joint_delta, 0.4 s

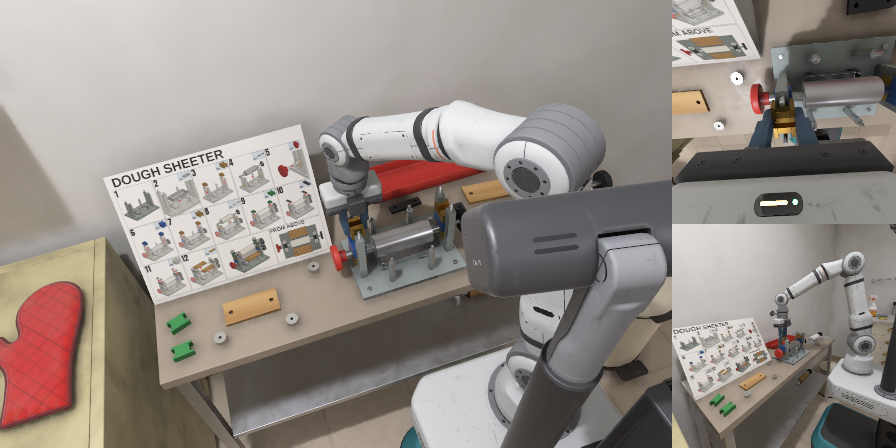R joints -30 8 111 0 61 29, 437 217 907, 0 0 -100, 1 -100 0, 27. Torso joints 319. Base. Camera -227 367 1697, 65 -11 -75, -28 -95 -10

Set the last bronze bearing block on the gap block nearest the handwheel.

R500521529500451500473
